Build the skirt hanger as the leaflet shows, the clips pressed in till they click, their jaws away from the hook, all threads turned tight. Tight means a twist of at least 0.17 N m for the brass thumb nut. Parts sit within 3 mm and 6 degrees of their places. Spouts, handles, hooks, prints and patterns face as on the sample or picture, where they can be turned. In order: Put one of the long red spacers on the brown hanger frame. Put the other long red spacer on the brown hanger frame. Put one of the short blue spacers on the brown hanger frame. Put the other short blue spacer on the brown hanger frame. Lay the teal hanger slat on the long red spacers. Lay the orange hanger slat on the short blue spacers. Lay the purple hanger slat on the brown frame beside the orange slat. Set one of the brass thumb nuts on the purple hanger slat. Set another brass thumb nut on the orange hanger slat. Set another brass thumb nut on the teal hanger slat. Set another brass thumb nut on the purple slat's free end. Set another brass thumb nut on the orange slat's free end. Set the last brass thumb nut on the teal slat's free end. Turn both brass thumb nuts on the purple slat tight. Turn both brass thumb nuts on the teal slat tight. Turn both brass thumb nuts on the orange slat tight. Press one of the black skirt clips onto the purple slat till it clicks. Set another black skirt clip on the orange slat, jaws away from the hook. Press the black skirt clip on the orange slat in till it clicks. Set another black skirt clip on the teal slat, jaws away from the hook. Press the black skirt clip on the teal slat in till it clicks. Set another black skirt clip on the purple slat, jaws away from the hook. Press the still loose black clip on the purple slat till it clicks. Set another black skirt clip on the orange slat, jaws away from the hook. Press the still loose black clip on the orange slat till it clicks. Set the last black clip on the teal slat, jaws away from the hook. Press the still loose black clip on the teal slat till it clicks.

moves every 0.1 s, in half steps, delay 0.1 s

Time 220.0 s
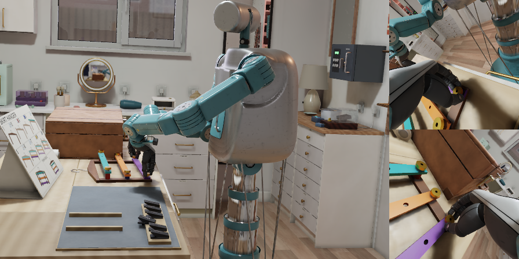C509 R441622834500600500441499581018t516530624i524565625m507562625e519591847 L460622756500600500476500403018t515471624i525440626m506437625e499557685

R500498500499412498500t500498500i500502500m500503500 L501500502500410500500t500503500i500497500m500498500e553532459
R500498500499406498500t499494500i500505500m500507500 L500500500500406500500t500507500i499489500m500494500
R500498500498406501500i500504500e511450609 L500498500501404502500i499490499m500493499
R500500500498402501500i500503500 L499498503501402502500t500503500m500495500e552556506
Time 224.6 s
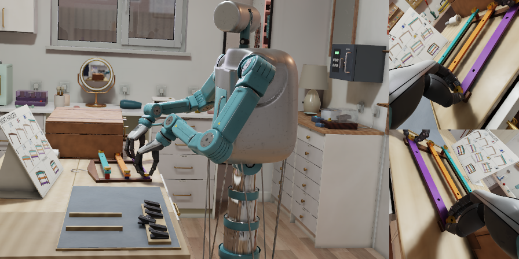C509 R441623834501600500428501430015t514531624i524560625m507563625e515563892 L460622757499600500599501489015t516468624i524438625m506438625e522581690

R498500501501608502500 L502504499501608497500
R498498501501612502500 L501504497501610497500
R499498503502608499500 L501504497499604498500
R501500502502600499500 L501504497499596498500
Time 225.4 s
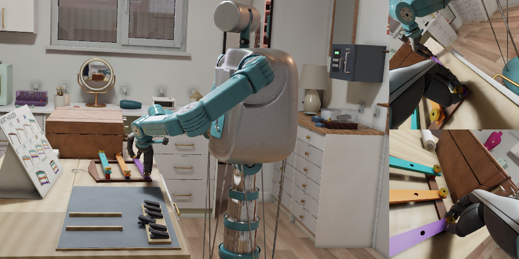C509 R441623834500600499428500569016t515530624i524560625m506562625e521589857 L460622756499600501494501400015t516468624i524438625m506438625e503558679

R500498500502550499500 L503502501499552498500t499483494
R500498500500524500500 L503502501499528498500
hold
hold
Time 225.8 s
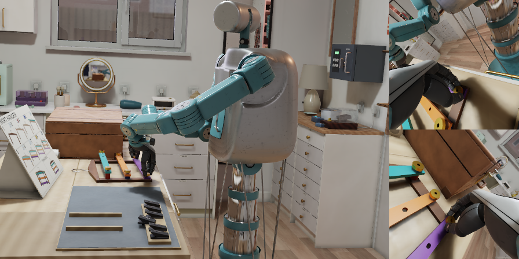C509 R441622834500600500452500588015t515530624i524560625m506562625e517591845 L460622756500600501464501407015t515468624i524438625m506438625e498557687

hold
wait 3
R500496500
hold
hold
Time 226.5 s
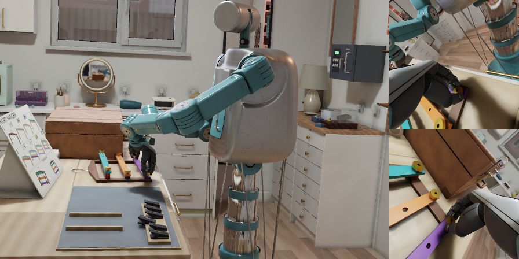C509 R441622834500600500452500587015t515530624i524560625m506562625e517591845 L460622756500600501464501407015t515469624i524438625m506438625e498557688

hold
R500498500500494500500t501511497i499495498m500495498 L502502499500494500500t500489497i499505499m500505498
R500498500500484500500t500502500i500499500m500499500 L502502499500484500500t500498500i500501500m500501500
R502498499500466500500t500499500i500501500m500501500e514496542 L500502500498464501500t500501500i500499500m500499500
R502498499500446500500t500499500i500501500m500502500 L500502500498444501500t500501500i500498500m500499500
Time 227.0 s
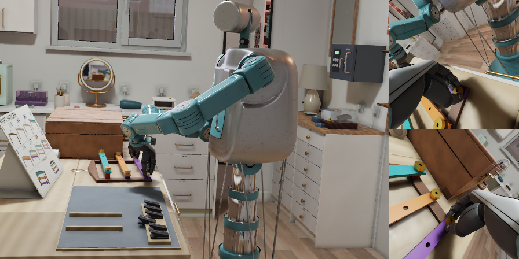C509 R441622834500600500449500586016t515530624i524560625m506562625e518591846 L460622756500600501466501406016t515469624i524438625m506438625e498557686

R502498499500422500500t500498500i500502500m500502500 L499502498500422500500t501501500i500498500m500498500
R502498499500406500500i500502500m500503500 L502500499501408502500t501502500i500498500m500498500e553530454
R503498501500398500500t499493500i500509500m500507500 L501498502501400502500t501507500i500493500m500492500e574566476
R503498501500394500500t500495500 L499496503501394502500t500506500m500492499e579580500
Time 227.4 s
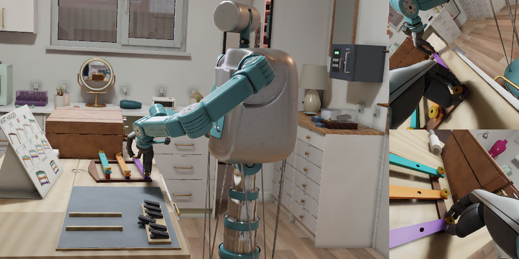C509 R441622834500600500417500556021t515527625i524563626m506565625e523588862 L460622756501600500510500400021t515471624i524435626m506435626e506560678

R501500502497392499500 L496496500501392502500m500494500
R500500500497392499500 L496496500501392502500m500499500
R500502500497394499500 L498498501501394502500
R501500502497396499500 L498500501501396502500
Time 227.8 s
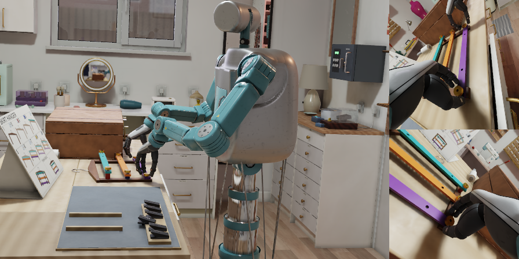C509 R441622834500600501401500483033t515522625i524571626m506571625e522574885 L461622756500600500574500433034t515477624i524429626m506427625e520575681

R500500504498402501500 L498500501498398501500
R498500505498406501500 L498500501498402501500e508534591
R497500503499404498500 L500502500498404501500
R496500501499398498500 L500502500498400501500e494514603
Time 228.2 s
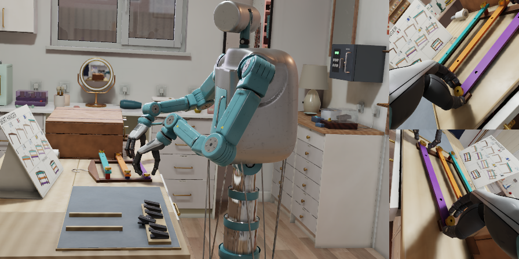C509 R442622834500600501438501422034t515522625i524571626m506571625e512560893 L460622757500600501600500500034t515477624i524429626m506428625e525585698

R499500496498404501500 L501502502499406498500
R499500496498424501500 L501500504497424499500e487498580
R502500499500452500500 L503500503497452499500
R500500500500478500500
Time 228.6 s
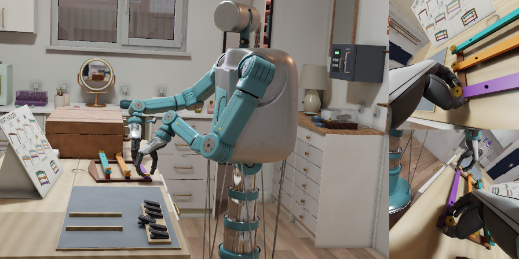C509 R441622834500600500506500400034t515522625i524571626m506571625e500561885 L460622757500600501575499566034t515477624i524429626m506428625e524587717

L500500500500494500500
L500500500500500500500
hold
hold
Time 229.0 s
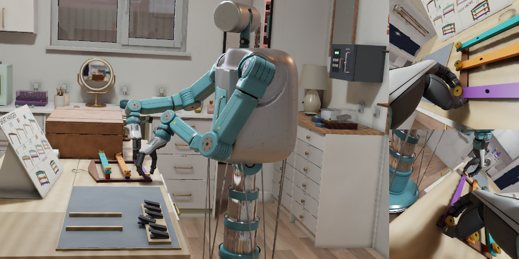C509 R441622834500600500515500401034t515522625i524571626m506571625e498562883 L460622757500600500568500573034t515477624i524429626m506428625e523587719

hold
hold
R500502500
hold
hold
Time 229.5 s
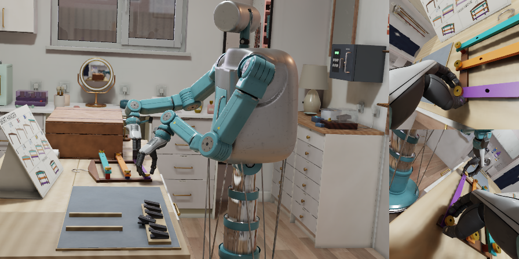C509 R441622834500600500515500401034t515522625i524571626m506571625e498562883 L460622757500600500569500573034t515477624i524429626m506428625e523587719

hold
Rt500507500i499494500m500494500 Lt500494500i500506500m501506500
Rm500489500 Lt500489500i500511500m501511500
Rt500507500i500494500m500495500 Lt501495499i500503499m500502499
Rt500506500i500494500m500494500 Lt500499500i500502500m500501500
Rt500504499i500498499m500498499 Lt500499500i500502500m500501500
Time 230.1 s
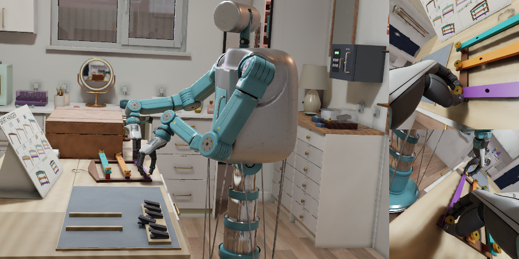C509 R441622834500600500515500401021t515528625i524566626m506563626e498562883 L460622757500600500569500573020t515471625i524436626m507436625e523587719

R500500500t501509497i499497498m500496498 Lt501492498i499506499m500506499
Rt501513495i499495498m500495497 Lt501485496i499509498m499509497
Rt501513496 Lt502482494i498509497m499509496
R500498500500510500500t501513496i499494499m499494498 L500500500500510500500e494498485
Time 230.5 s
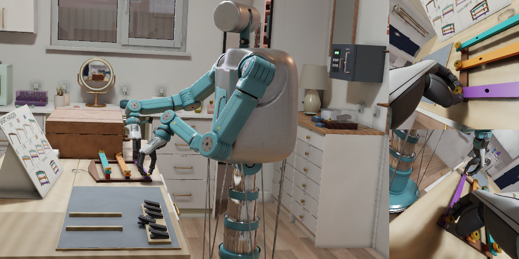C509 R441623834500600500515500401017t515530624i524563625m507562625e498562883 L460622757500600500569500573017t515469624i524438625m506437625e523587719

R500498500500530500500 L500500500500530500500i499509497
R500500500500558500500t501513496 L499500498500556500500t501484495i499509497
R502500499500584500500i499494498m500493497 L499502498500582500500t500484495m500508497
R502500499500598500500t502514496i499493498e564494540 L499502498500598500500e500484393
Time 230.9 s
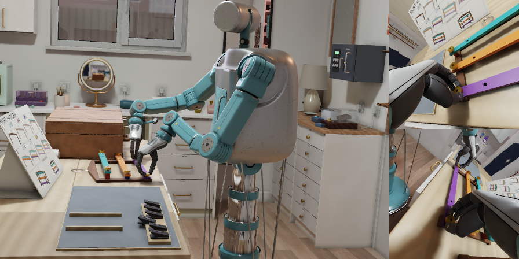C509 R441623834500600500486500401016t515531624i523563625m506562625e503561887 L460622757500600500586500551016t516469624i524438625m506437625e523587713

R502500499500600500500t502516496m500492497e566514522 L499502498500600500500
R500500500500600500500t502517495i499492498 L499502498499600498500
R499500498500600500500e556548483 L501502497501600497500
R499500498501602502500 L501502497502602499500
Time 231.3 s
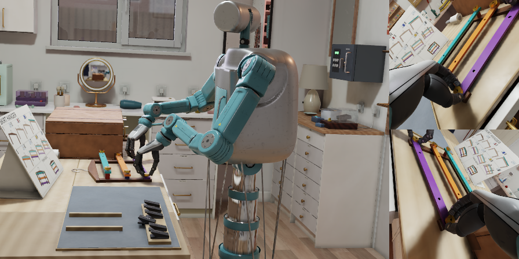C509 R442623834501600500425501434016t514531624i524563625m506562625e515563892 L460622757500600499598500482016t515469624i524439625m506437625e522582692

R497500499501608502500t503517495 L502504499502606499500
R497500499501612502500 L502504499499610498500
R498500501501610502500 L501504497501606497500
R498500501500604500500 L499504498501600497500
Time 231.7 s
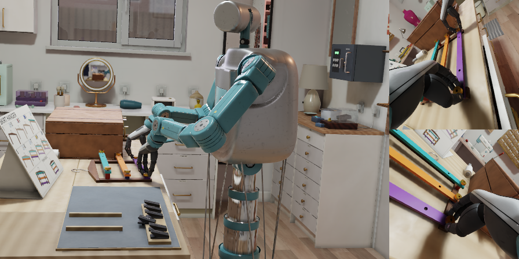C509 R441623834500600500400500504016t514531624i524562625m506562625e524579879 L461622757500600499559500419016t515469624i524439625m506437625e515569678

R498500501502600499500 L499504498501596497500e442450517
R497500499502600499500 L499504498499598498500
R497500499502594499500 L499502498499592498500
R499498498502576499500 L500502500501574497500
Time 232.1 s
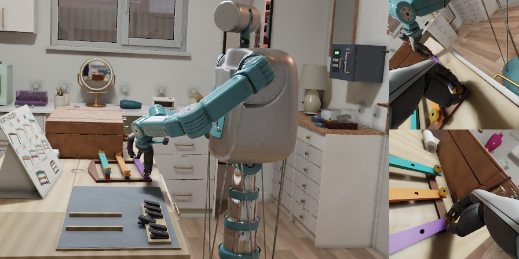C509 R441623834499600499427500568016t514531624i524562625m506561625e523590856 L460622756499600500494500400016t515469624i524439625m506437625e503559680

R499498498501552497500 L500502500501550497500
R500500500501526497500 L500502500499526498500
hold
hold
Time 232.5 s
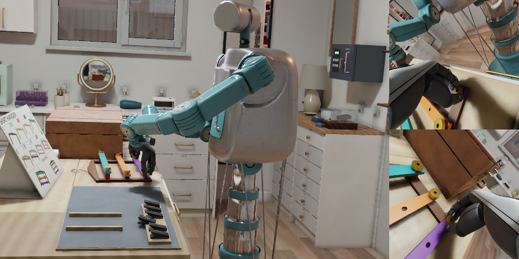C509 R441623834500600500452500588016t515531624i524562625m506561625e518591844 L460622756500600501465501407016t515469624i524439625m506437625e498558688

R500498500500494500500t503515495i499493497m500494497 L502502499500494500500t501486496i499507498m500507498
R500498500500484500500t501506498i500497499m500497499 L502502499500482500500t500494498i500503499m500503499
R500498500500464500500t500499500i500501500m500501500e514498542 L500502500498462501500t500501500i500499500m500499500
R500498500500446500500 L500502500498442501500
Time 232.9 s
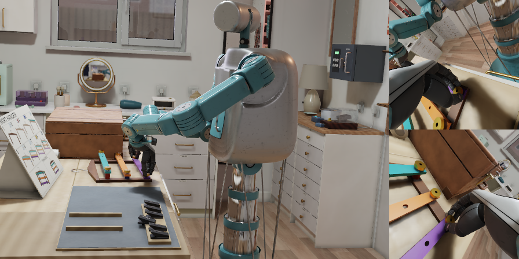C509 R441622834500600500445500584017t515530624i524563625m506562625e518591845 L460622756500600501472501404017t514470624i524439625m506437625e499558686

R502498499500430500500t499499500i500502500m500502500 L500502500500424500500t501502500i500498500m500499500
R502498499500422500500t499498500i500502500m500503500 L500500500500412500500t501502500i500498500m500498500
R500498500500416500500t499496500i500505500m500505500 L500498500501408502500t501505500i500495500m500496500e543522467
R500500500500416500500t500493500i500506500m500509500 L500498500501408502500t500506500i499491500m500494499
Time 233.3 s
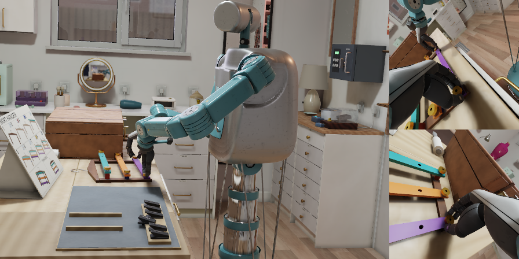C509 R441622834500600500411500546022t515528624i524565625m506565625e523589859 L461622756500600499526499404022t515472624i524436625m506434625e505560678

R500500500500416500500t500495500m500506500 L499498503501406502500m500495500
R500500500499408498500e491432602 L497498503501398502500i500496500
R500500500497400499500 L496498501501390502500
R501500502497396499500 L496498500501384502500
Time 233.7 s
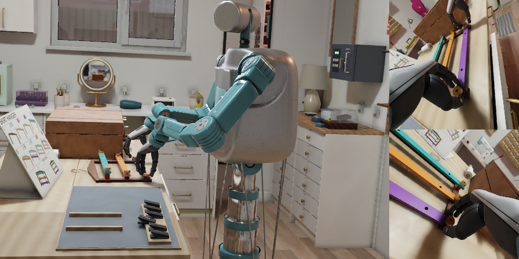C509 R441622834500600501400500492033t515523624i524571625m506571625e524579879 L461622757501600500576499435034t515477624i523428625m506429625e515569678

R499502503497396499500 L498500501501384502500
R497500503499400498500 L498500501498386501500
R495500504500404500500 L498502501498392501500e505536609
R497500503498402501500 L500502500498410501500
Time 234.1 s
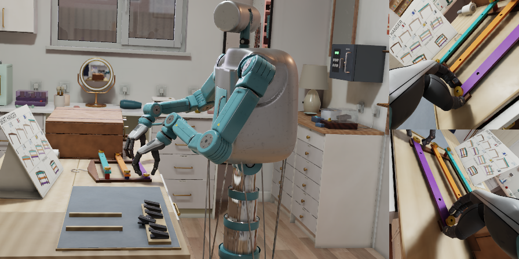C509 R441622834500600501438501422034t515522624i524571625m506571625e515563892 L460622757500600501598500520034t515477624i524428625m506428625e521583695

R498502501497398499500 L503502501497430499500
R499500496497410499500 L503502501497458499500
R499500496498430501500
R501500497500460500500 L499500498500496500500
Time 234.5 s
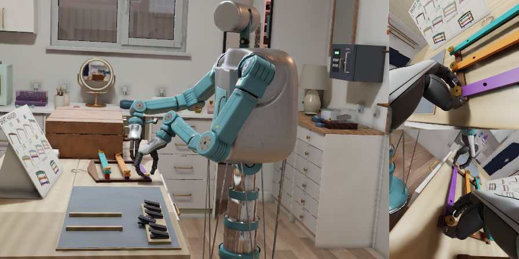C509 R441622834500600500493500400034t515522624i524571625m506571625e503562887 L460622757500600500582500558034t515477624i524428625m506428625e521586711

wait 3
R500500500500500500500
hold
hold
Rt500506500i500496500m500496500 Lt501497500i500504500m500504500
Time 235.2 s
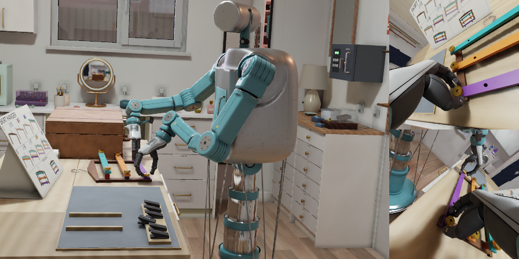C509 R441622834500600500511500401034t515522624i524571625m506571625e499562884 L460622757500600500581500559034t515477624i524428625m506428625e521586712

Ri500490500m500490500 Lt501491500i500509500m500510500
Rt500506500i500490500m500490500 Lt500497500i500503500m500503500
Rt500505500i500495500m500495500 Lt500495499i499502499m500502499
Rt500505500i500497500 Lt500500501i500502500m500503500
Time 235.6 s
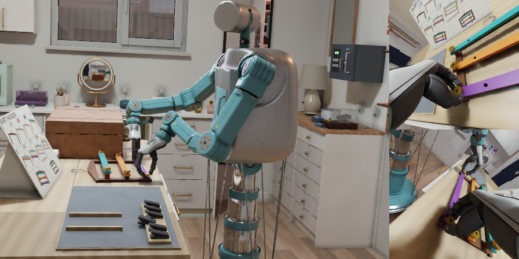C509 R441622834500600500510500401020t515528625i524562625m506563626e499562884 L460622757500600500581500559023t515472624i524434625m506434625e521586712

Rt501505498i499498499m500497498 Lt500498500
Rt501511496i499494498m500494497 Lt500498501m500504501
Rt501512496m500493497 Lt500496500i500504500m500499500
Rm500493498 Lt500498500i500501500m500502499
Lt501491497i499503499m500506497
Lt501488496i499504498m500508497
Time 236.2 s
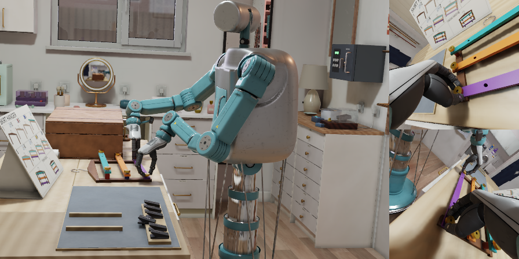C509 R441622834500600500510500401016t515530624i524560625m506562625e499562884 L460622757500600500581500559017t515469624i524438625m507436625e521586712

hold
R500500500500506500500 L500500500500508500500i499505499m499508498
R500500500500526500500 L500500500500524500500
R501500502502550499500 L500500500500546500500
R501500502502578499500 L500502500500572500500e496486420
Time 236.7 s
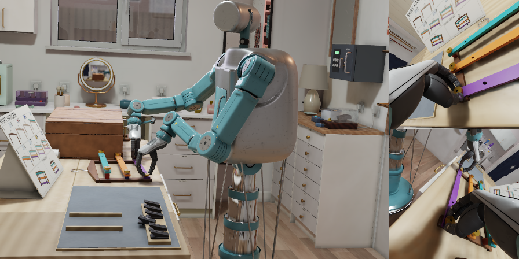C509 R441622834500600500503500400016t515530624i524560625m506562625e501562885 L460622757500600500585500553016t516469624i523438625m506437626e521586709

R501502502500596500500t502513497i499494499m499492497 L502502499500590500500t499488497m500507497
R501500502501598502500t502515496i498494498e560502529 L501502497500592500500t499486496i500505498
R503500501500594500500t502517495i498492498m500490496 L501502497499590498500t499484495i499506498m500508496
R502502499500596500500t502516495i498492497 L501502497499590498500t499483495i499507498m500509496
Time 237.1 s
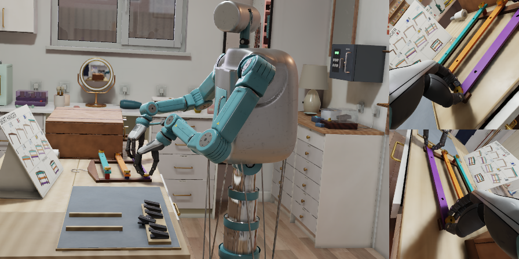C509 R441622834500600501445501416016t515531624i524560625m506562625e512561892 L460622757500600500600500498016t517469624i523439625m506438625e521581692

R500502500501598502500e549560467 L501504497501592497500
R498500501501604502500m499490496 L502504499501596497500t498484495
R498500501501610502500 L502504499501602497500
R499500503501610502500 L501504497501600497500
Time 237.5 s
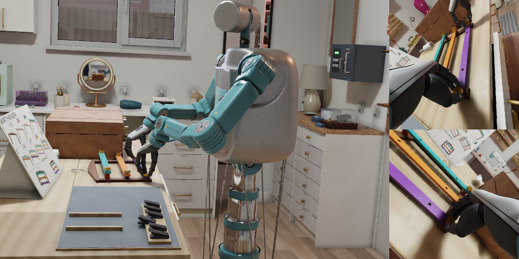C509 R441623834501600500402501481016t514530624i524560625m506562625e521572886 L460622757500600499572500430015t516469624i523439625m506437625e516570679

R499500503500604500500 L501504497502594499500
R498500501500600500500 L501504497499592498500e446452516
R500500500502600499500t502512496i499495498m500493497 L499504498499594498500
R500500500502596499500 L499504498501590497500
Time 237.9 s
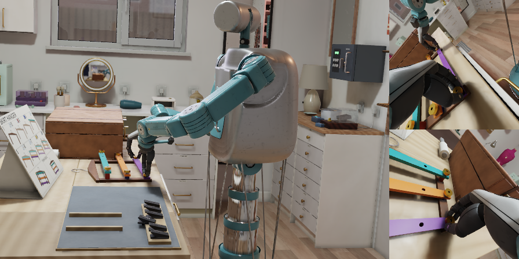C509 R441623834500600499415500552016t515530624i524560625m506561625e523587865 L460622756499600500512500401015t515468624i524439625m506437625e505558677

R500500500502578499500t502514496i499494498e465512419 L500502500501574497500
R499500498502554499500t501513497i499495499 L503502501499554498500
R500500500500528500500t501514496 L503502501499530498500
R500498500500510500500t501512497i499496499m500494497
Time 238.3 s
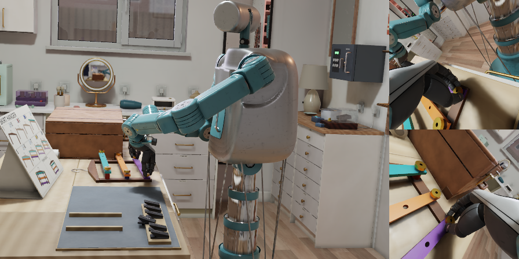C509 R441623834500600500450500587016t514530624i524560625m506562625e517591847 L460622756500600501466500406015t515469624i523439625m506437625e498556686

Ri499495498m500493497
hold
hold
Ri499496499
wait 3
R500498500500494500500t501508498i499497499m500495498 L503502501500494500500t499488497i500504499m500507498
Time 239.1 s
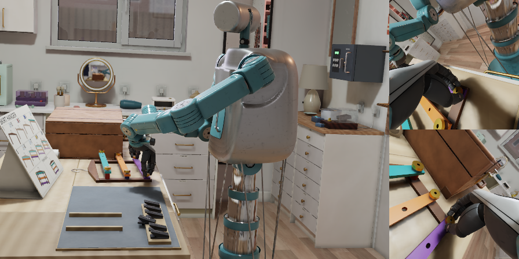C509 R441623834500600500452500588016t514530624i524560625m506562625e516591846 L460622756500600501464501407015t515469624i523439625m506437625e497556687

R500498500500484500500t500502500i500499500m500499500 L501502502500484500500t500497499i500501499m500502499
R500498500500464500500t500499500i500501500m500501500 L500502500498464501500t500501500i500499500m500499500
R502498499500444500500t500499500i500501500m500501500 L500502500498442501500t500501500i500498500m500499500
R502498499500426500500t499498500i500502500m500502500 L502502499498426501500t501501500i500498500m500498500
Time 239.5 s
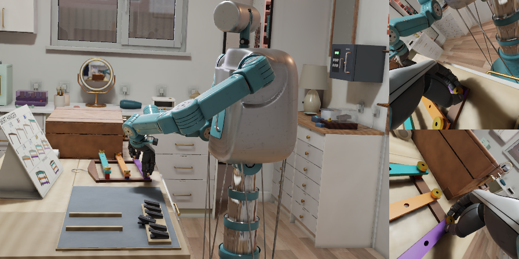C509 R441622834500600500441500581018t515528624i524561625m506563626e518591849 L460622756500600500476500403018t515470624i524439625m506436625e499557684

R502498499500416500500t499498500i500503500m500503500e526472597 L500500500500416500500t501502500i500497500m500498500
R500498500500412500500t500494500i500509500m500507500 L500500500502412499500t501506499i499493500m500494499
R501500502499412498500i500509500m500507500 L498498501503410501500t500506500i499491500m500494499
R503500501497410499500t501497500i500506500 L499498503501408502500i500494500m500496500
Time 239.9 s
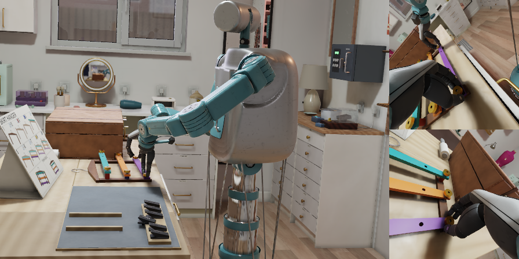C509 R441622834500600501410500543023t514526624i524564625m506565626e523586867 L460622756500600499525499403022t515472624i524436625m506434626e506558676

R502500499498402501500 L499498503501400502500
R502500499498394501500 L496498501501392502500
R499500503499396498500 L496498500501392502500
R499500503499404498500 L496500500501398502500
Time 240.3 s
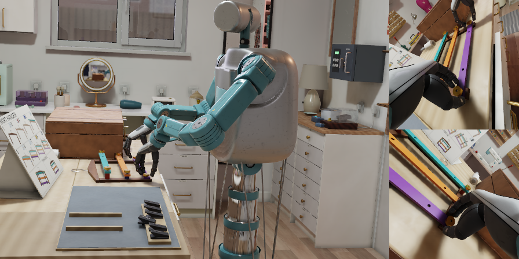C509 R442622834500600501405500468034t515522624i524571625m506571626e522572886 L461622757501600500585500448034t515477624i524429625m506429625e515570679

R497500503497408499500 L497502499498404501500
R497502503497410499500 L497502499497406499500
R497500503498412501500 L500502500497410499500
R499500498498424501500 L501502502498422501500e499520582
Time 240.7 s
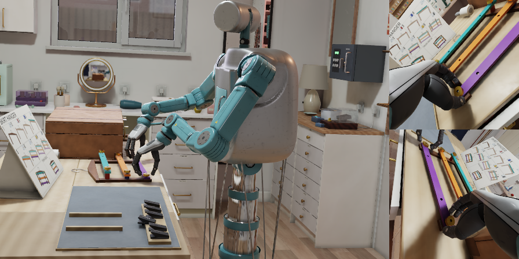C509 R442622834500600501440501420034t515522624i524571625m506572626e511560893 L460622756500600501600500507034t515478624i524429625m506429625e519581695

R499500498498444501500 L503502501498442501500
R499500498500470500500 L502500499497470499500
L502500499499490498500
R500500500500498500500
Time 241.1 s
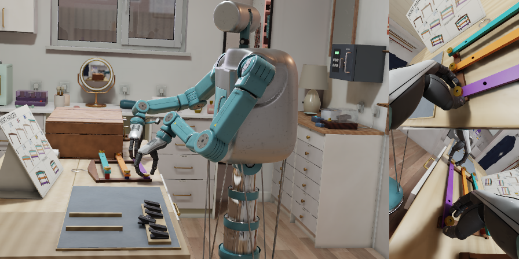C509 R441622834500600500484500401034t515522624i524571625m506572626e505561889 L460622757500600501584500554034t515478624i524429625m506429625e519584708

L500502500
hold
hold
hold
